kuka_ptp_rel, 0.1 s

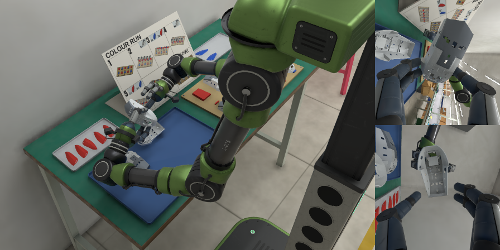R joints -6 30 42 67 -77 -122, 582 70 149, -21 95 22, -23 -26 94, 64, tips 0 -42 145, 12 40 146, -12 40 146. L joints 19 7 69 117 -100 80, 523 125 146, 24 -95 -20, 9 -19 98, 55, tips 0 35 144, 12 -38 146, -12 -37 147. Torso joints 680. Base. Camera -189 753 1050, 45 -55 -70, -77 -64 0

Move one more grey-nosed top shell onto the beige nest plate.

R: PTP_REL {A1 -0.80, A2 -3.16, A3 5.35, A4 -1.71, A5 -0.06, A6 10.14}
R: GRIP(64.8)
L: PTP_REL {A1 0.87, A2 2.33, A3 -2.40, A4 -0.51, A5 -0.74, A6 -0.76}
L: GRIP(40.4)
